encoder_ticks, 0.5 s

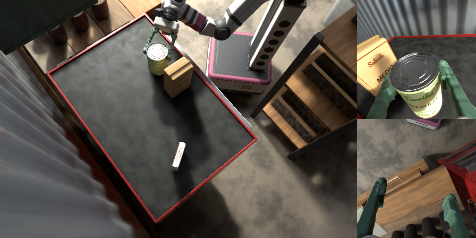R joints 96 1 26 -160 115 -154, 542 30 119, 0 0 -100, 0 100 0, 100. L joints 30 34 90 -39 -97 -118, 472 553 98, 18 94 -28, 98 -19 0, 73. Torso joints 726. Camera 372 1112 1030, 0 -33 -95, -99 -11 4
3140,2057,2341,229,3358,296,100,2386,2434,3077,1604,948,705,73,726

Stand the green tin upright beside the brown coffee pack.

3139,2057,2343,229,3359,296,100,2372,2415,3082,1578,938,720,63,726
